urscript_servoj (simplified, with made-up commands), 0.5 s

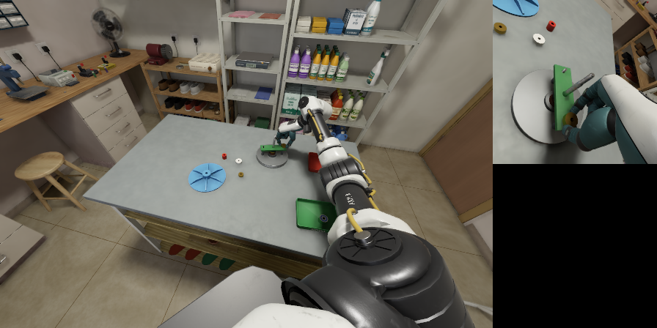R joints 40 48 58 67 -82 -54, 512 -555 920, 0 0 -100, 85 53 0, 8, tips 16 30 124, 16 62 125, 7 45 63, -10 41 57, -22 42 51. Torso joints 358. Base. Head -33 45. Camera 74 -50 1460, 57 -38 -73, -54 -84 1
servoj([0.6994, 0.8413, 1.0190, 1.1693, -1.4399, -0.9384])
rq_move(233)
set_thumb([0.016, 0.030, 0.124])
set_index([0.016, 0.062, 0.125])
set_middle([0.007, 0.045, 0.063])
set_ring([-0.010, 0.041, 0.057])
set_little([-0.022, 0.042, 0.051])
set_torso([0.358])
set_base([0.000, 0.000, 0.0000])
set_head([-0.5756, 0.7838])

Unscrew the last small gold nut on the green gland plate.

servoj([0.5622, 0.8755, 1.1912, 1.1299, -1.3135, -0.6286])
rq_move(223)
set_thumb([0.016, 0.027, 0.124])
set_index([0.016, 0.066, 0.125])
set_little([-0.021, 0.042, 0.051])
set_base([0.000, 0.000, 0.0004])
